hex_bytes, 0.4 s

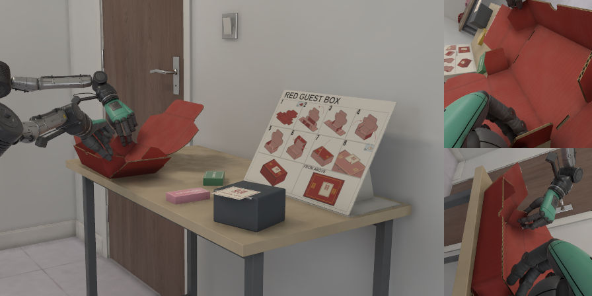R -321 321 1620, 53 78 34, -19 -28 94, 5, tips 15 35 124, 24 60 126, 6 49 121, -10 40 66, -21 39 60. L -321 332 1914, 27 95 17, -49 -1 87, 6, tips 16 -35 124, 24 -55 126, 6 -59 125, -10 -40 67, -22 -39 60. Base. Camera 1146, 0 18 98, 100 -1 0

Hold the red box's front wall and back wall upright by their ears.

7E982A83E8438A272BFFF8018717DE7F47AF7E87F47E67ED8008008007FD8007F282A7F780E7F471B7E2FFF8008037F880081480080084E801800800800800800800800800800
